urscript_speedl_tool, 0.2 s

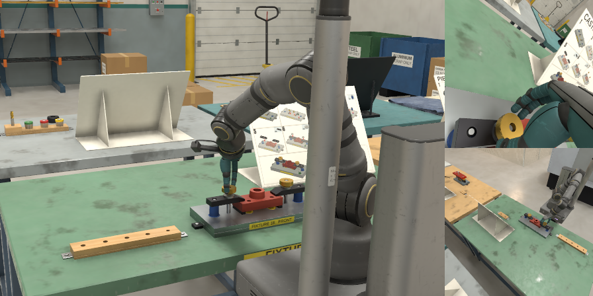R 26 480 1328, 0 100 0, 19 0 98, 38, tips 13 14 105, 20 64 106, 5 65 106. Base. Camera 578, 1 28 96, 100 -2 0

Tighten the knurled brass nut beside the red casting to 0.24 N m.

speedl(in_tool([-0.001, -0.002, 0.006, 0.01, -0.03, -1.37]), a=5)
rq_move(137)
set_thumb([0.000, 0.000, 0.000])
set_index([0.000, 0.000, 0.000])
set_middle([0.000, 0.000, 0.000])
set_base([0.000, 0.000, 0.00])
